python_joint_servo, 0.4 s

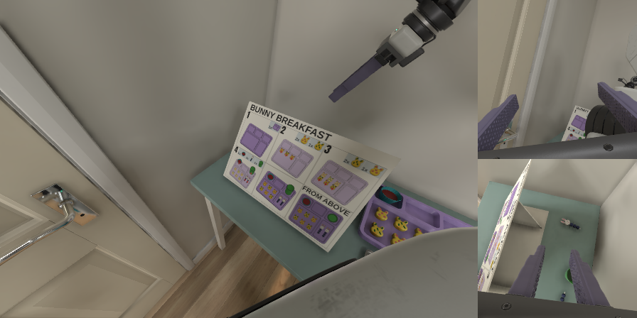R joints 159 78 -136 91 -66 85 -22, 473 -444 1171, 42 28 -87, 55 -84 -1, 40. L joints -14 19 126 128 -23 102 10, 92 358 1248, 82 -52 24, -57 -73 37, 128. Torso joints 386. Base. Head -20 45. Camera 147 -28 1357, 67 -24 -71, -34 -94 0
right.servo_j([2.776, 1.365, -2.367, 1.580, -1.153, 1.481, -0.378])
right.gripper.move(0.040)
left.servo_j([-0.246, 0.324, 2.199, 2.232, -0.406, 1.784, 0.177])
left.gripper.move(0.128)
torso.move(0.386)
base.move(0.000, 0.000, 0.000)
head.move(-0.350, 0.784)

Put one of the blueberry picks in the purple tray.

right.servo_j([2.782, 1.374, -2.365, 1.586, -1.158, 1.484, -0.376])
left.servo_j([-0.246, 0.324, 2.200, 2.230, -0.402, 1.785, 0.177])
base.move(0.045, 0.004, 0.162)
